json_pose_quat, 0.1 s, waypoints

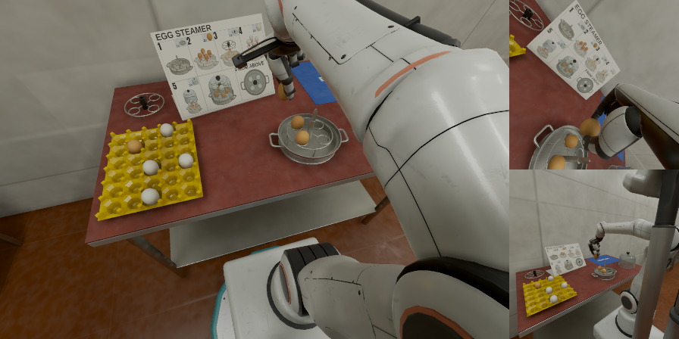R 517 -95 221, 5 -35 -94, 100 1 5, 23, tips 21 37 177, 22 97 178, 9 64 89, -15 61 79, -31 59 72. Base. Camera 11 136 566, 58 -16 -80, -27 -96 0
{"arm": {"position": [0.517, -0.095, 0.221], "rotation": [0.141, 0.696, 0.696, -0.108], "gripper": 0.023, "thumb": [0.021, 0.037, 0.177], "index": [0.022, 0.097, 0.178], "middle": [0.009, 0.064, 0.089], "ring": [-0.015, 0.061, 0.079], "little": [-0.031, 0.059, 0.072]}, "base": [0.000, 0.000, 0.000]}

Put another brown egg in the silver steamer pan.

{"arm": {"position": [0.510, -0.125, 0.225], "rotation": [0.133, 0.724, 0.667, -0.118], "gripper": 0.007, "thumb": [0.023, 0.047, 0.175], "index": [0.023, 0.088, 0.176], "middle": [0.009, 0.064, 0.090], "ring": [-0.015, 0.062, 0.079], "little": [-0.030, 0.059, 0.073]}, "base": [0.000, 0.000, 0.001]}
